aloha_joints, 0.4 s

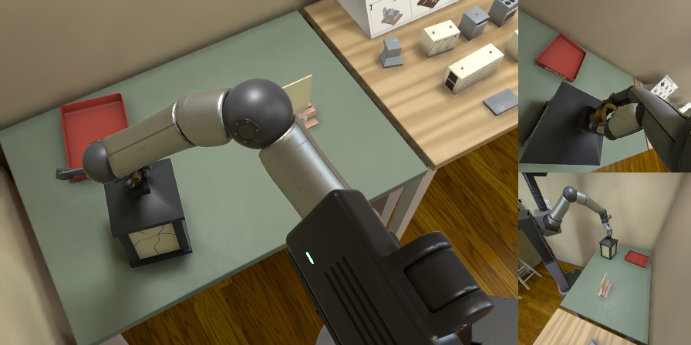R joints 145 21 3 95 -62 -59 116, 505 -324 1058, -1 9 -100, 4 -100 -9, 18, tips 14 23 104, 18 53 105, 4 54 105, -10 48 102. Torso joints 837. Base. Camera 158 178 2002, 10 -50 -86, -98 -18 -1
[2.524, 0.360, 0.050, 1.661, -1.077, -1.036, 2.018, 0.23, 0.014, 0.023, 0.104, 0.018, 0.053, 0.105, 0.004, 0.054, 0.105, -0.010, 0.048, 0.102, 0.837, 0.000, 0.000, 0.000]

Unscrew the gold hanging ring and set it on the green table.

[2.742, 0.643, -0.016, 1.888, -1.447, -0.601, 1.268, 0.04, 0.013, 0.040, 0.099, 0.017, 0.044, 0.102, 0.004, 0.048, 0.103, -0.010, 0.048, 0.102, 0.836, 0.000, 0.000, 0.000]
